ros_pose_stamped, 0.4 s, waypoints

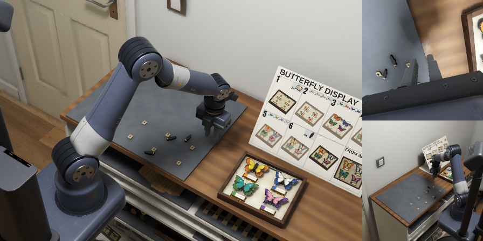R 493 -212 86, 1 0 -100, -3 -100 0, 22. Base. Camera -619 -777 1443, 59 37 -72, 55 -83 3
pose: {position: {x: 0.4927, y: -0.2124, z: 0.0863}, orientation: {x: 1.000, y: -0.013, z: 0.004, w: 0.002}}
gripper: {position: 0.0218}
base: {forward: 0.0000, left: 0.0000, turn_left: 0.000}

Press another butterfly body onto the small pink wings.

pose: {position: {x: 0.4915, y: -0.1318, z: 0.0682}, orientation: {x: 1.000, y: -0.028, z: 0.003, w: 0.001}}
